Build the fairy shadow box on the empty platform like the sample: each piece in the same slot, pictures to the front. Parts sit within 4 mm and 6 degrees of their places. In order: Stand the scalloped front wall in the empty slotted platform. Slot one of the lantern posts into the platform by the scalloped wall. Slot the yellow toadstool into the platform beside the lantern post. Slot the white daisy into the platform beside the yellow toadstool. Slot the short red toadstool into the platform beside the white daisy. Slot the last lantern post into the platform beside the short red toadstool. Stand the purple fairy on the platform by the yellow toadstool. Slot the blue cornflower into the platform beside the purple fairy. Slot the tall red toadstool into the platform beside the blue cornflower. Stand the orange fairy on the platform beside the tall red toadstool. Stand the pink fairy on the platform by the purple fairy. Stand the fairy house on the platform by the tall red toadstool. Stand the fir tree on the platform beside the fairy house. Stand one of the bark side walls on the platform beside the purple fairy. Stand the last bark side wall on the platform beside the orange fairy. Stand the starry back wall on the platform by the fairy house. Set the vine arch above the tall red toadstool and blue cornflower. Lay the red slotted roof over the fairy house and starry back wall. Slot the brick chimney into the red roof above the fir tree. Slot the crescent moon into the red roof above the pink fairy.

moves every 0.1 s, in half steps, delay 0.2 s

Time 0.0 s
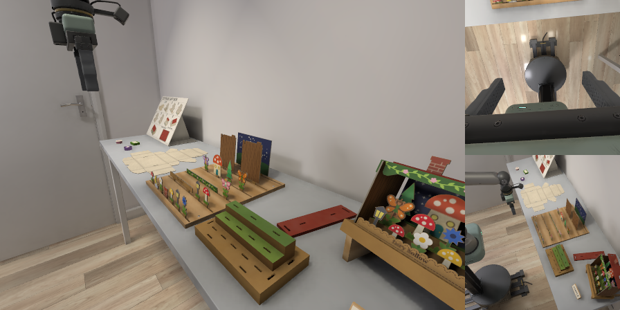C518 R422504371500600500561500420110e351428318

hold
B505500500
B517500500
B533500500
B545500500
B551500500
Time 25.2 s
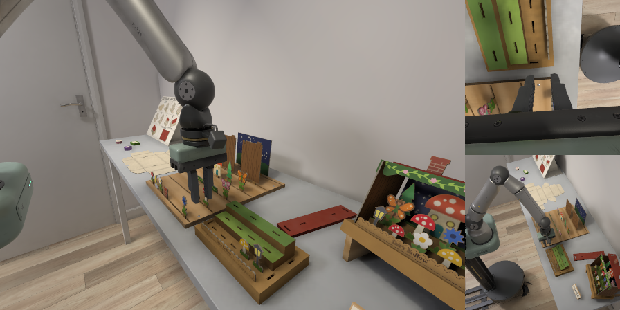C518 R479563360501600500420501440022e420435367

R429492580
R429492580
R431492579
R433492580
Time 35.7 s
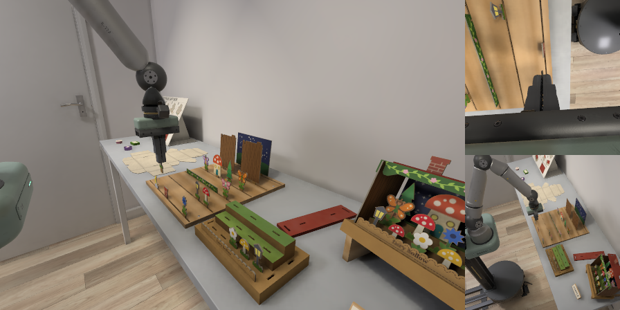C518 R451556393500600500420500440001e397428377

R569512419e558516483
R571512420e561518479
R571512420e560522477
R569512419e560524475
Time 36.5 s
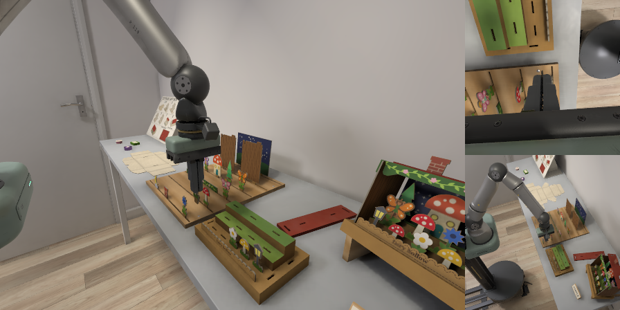C518 R483561357500600500420500440001e423438367

R546518447e545528476
R529522469e531524487
R513526485e521520494
R504516495e511510499
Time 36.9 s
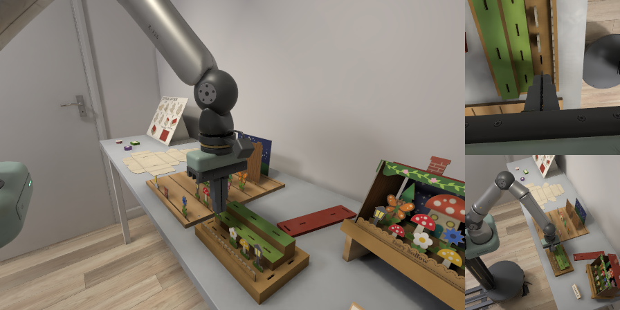C518 R495565344500600500420500440001e433444362

R502504501e502502501
hold
hold
R500504500500498500500
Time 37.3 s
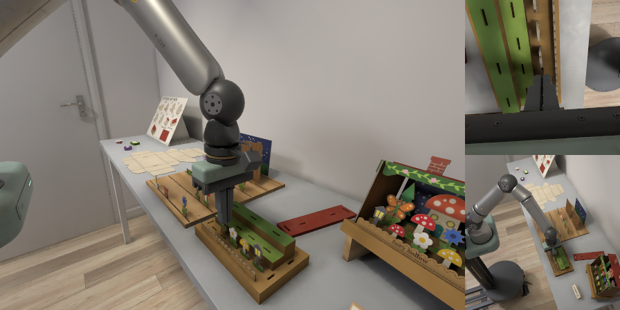C518 R496568343500600500420500440001e435445362

R500508500
R500510500
R500514500
R500516500
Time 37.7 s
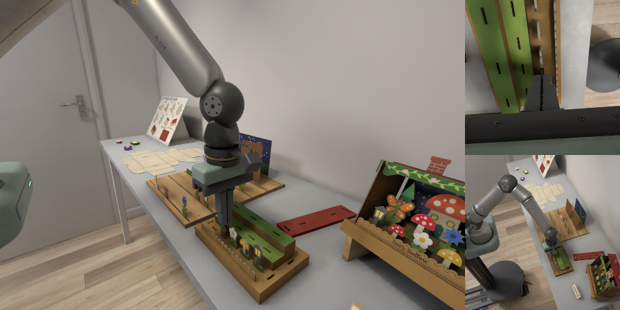C518 R496569343500600500421500439001e435446362

R500522500
R500528500
R500530500
R500532500
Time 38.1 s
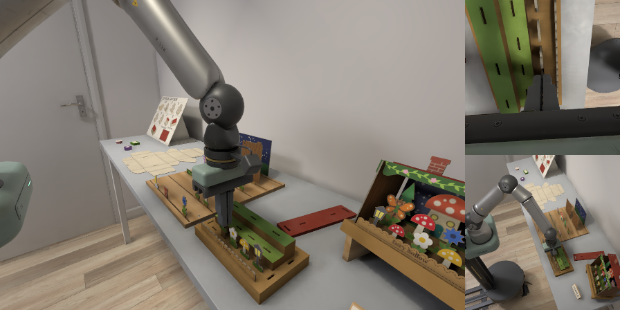C518 R496570343500600500421500439001e436446361

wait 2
R498522499
R498510499
R498500499500500500500
R500492500
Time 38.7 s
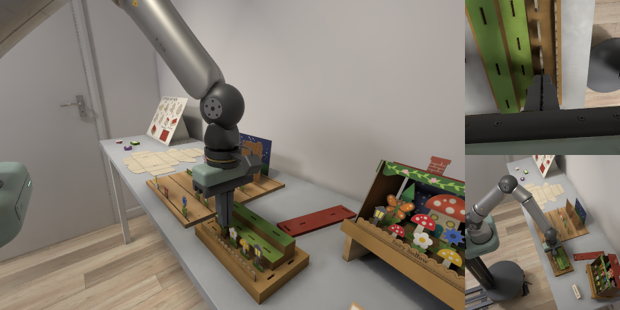C518 R496570343500600500421500439001e436446361

R500490500
R500494500
hold
hold
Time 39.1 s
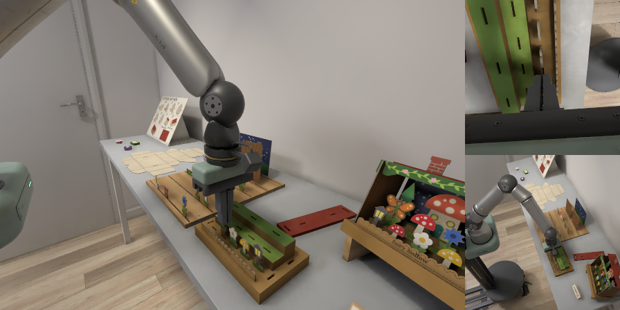C518 R496568343500600500421500439001e435445361

R501502498
R501506498500502500500
R501510498
R500514500
R500516500
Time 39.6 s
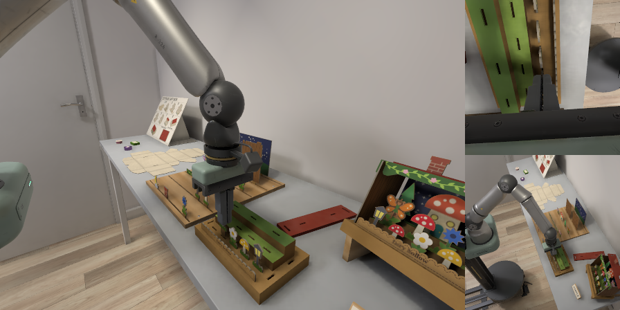C518 R496569342500600500420500440001e435446361

R500516500
R500514500
R500510500
hold
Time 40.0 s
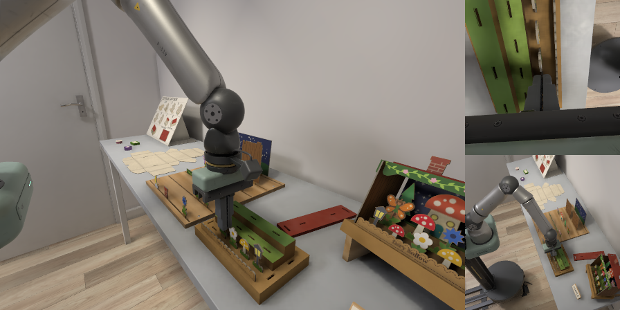C518 R496572342500600500420500440001e437448361

hold
hold
R500500500500500500512
hold
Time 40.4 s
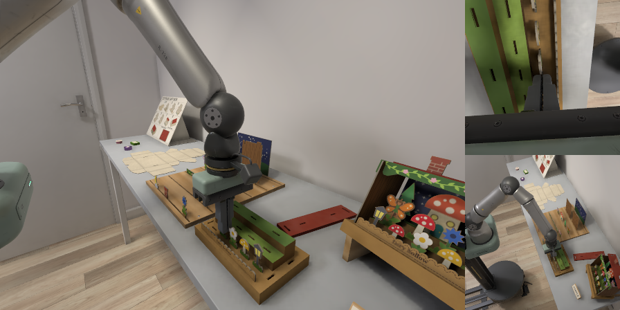C518 R496573342500600500420500440001e437448361

hold
hold
R499490502
R499468504
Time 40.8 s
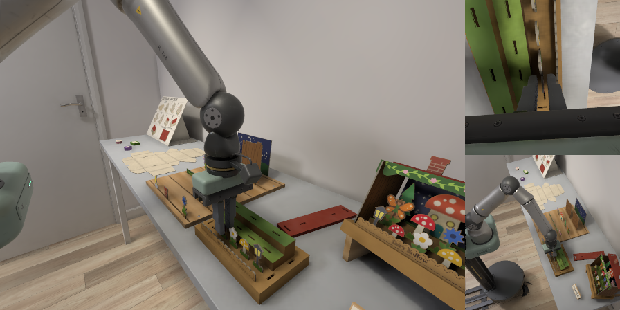C518 R496573342500600500420500440013e437448361

R491456520
R476458549
R465468573500500500509
R461480584
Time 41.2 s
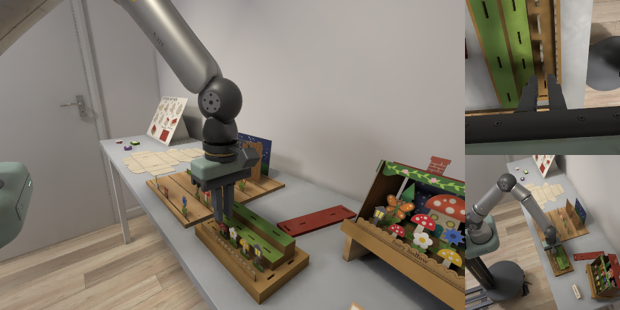C518 R493565348500600500420500440013e431442364

R458488585
R458490587
R458490587
R460490588
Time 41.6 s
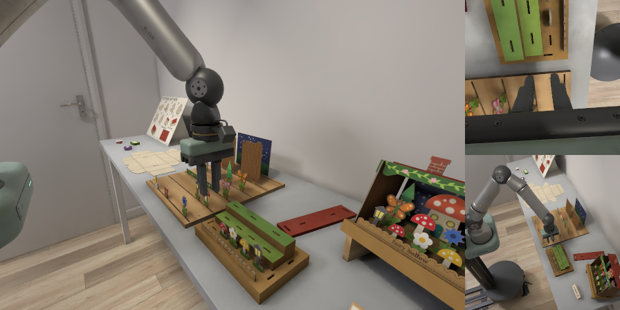C518 R484562367500600500420500440022e421438372

R462498582
R464512575
R474530555e491518535
R488548526e512528529
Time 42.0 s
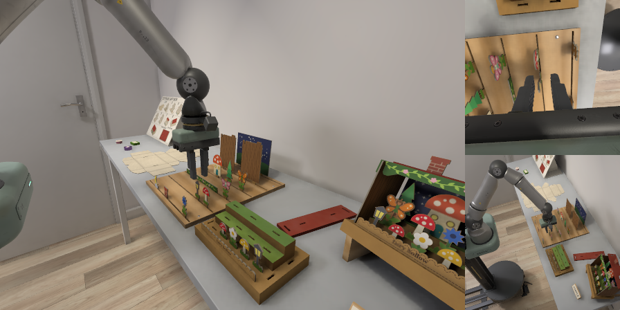C518 R475561385500600500420500440022e413437380

R498550506
R501538498
R501522498
hold
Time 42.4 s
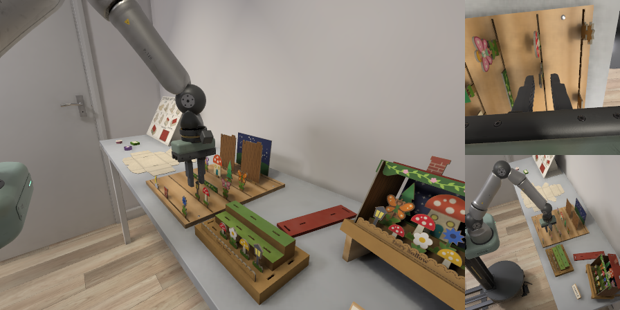C518 R474571388500600500420500440022e416443384

R500502500
hold
R500500500
R500500500500500500478
hold
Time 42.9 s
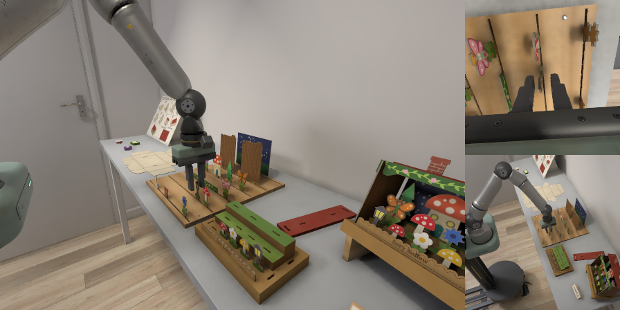C518 R474572388500600500420500440022e417443384

hold
hold
R500488500
R500468500
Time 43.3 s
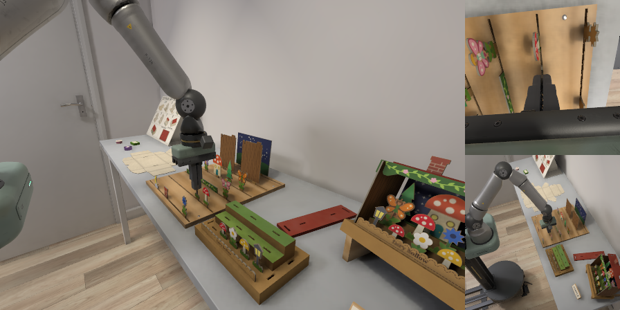C518 R474572388500600500420500440001e417443384

R502442492
R507420483
R516422463
R526440439
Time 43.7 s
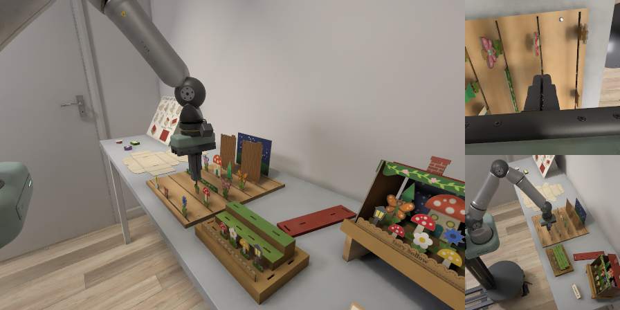C518 R475560387500600500420501440001e411437380

R536470419
R539500410
R537522409
R536532411
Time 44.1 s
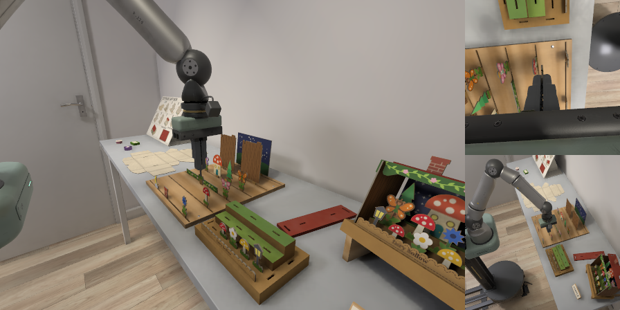C518 R482553370500600500420500440001e414434372

R533536420
R526540439
R516538461
R508534482500500500500
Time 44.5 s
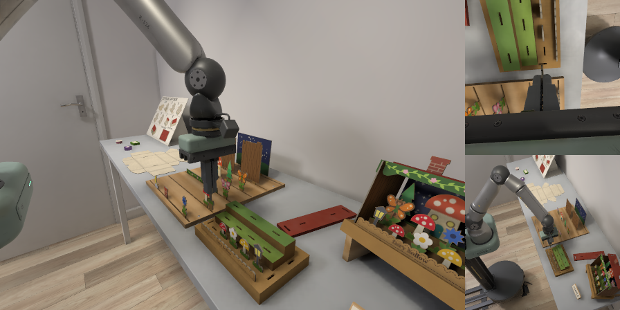C518 R489561353500600500420500440001e425439366

R501524496
R500510500
hold
hold
